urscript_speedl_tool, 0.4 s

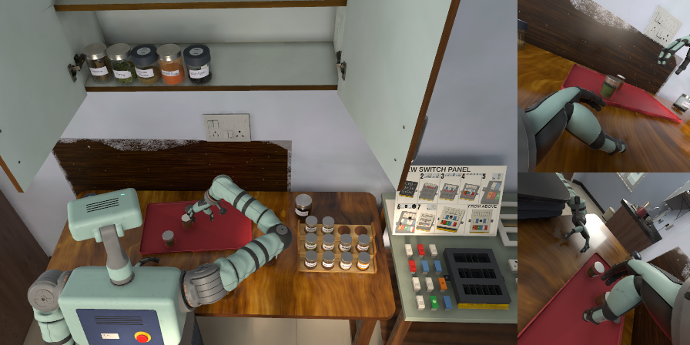R -274 1380 1056, 0 100 0, -100 0 -1, 58, tips 13 4 105, 17 74 105, 3 75 106. L -461 1519 924, 92 34 21, 23 0 -97, 66, tips 13 0 104, 18 -78 105, 4 -79 105. Base. Camera 2267, -3 73 69, 100 4 0

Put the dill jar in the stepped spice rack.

speedl(in_tool([-0.012, 0.288, 0.022, 0.00, 0.00, -1.01]), a=5) # right
rq_move(71) # right
set_thumb([0.000, 0.000, 0.000]) # right
set_index([0.000, 0.000, 0.000]) # right
set_middle([0.000, 0.000, 0.000]) # right
speedl(in_tool([-0.001, -0.001, -0.001, 0.00, 0.00, 0.00]), a=5) # left
rq_move(45) # left
set_thumb([0.000, 0.000, 0.000]) # left
set_index([0.000, 0.000, 0.000]) # left
set_middle([0.000, 0.000, 0.000]) # left
set_base([0.000, 0.000, 0.000])
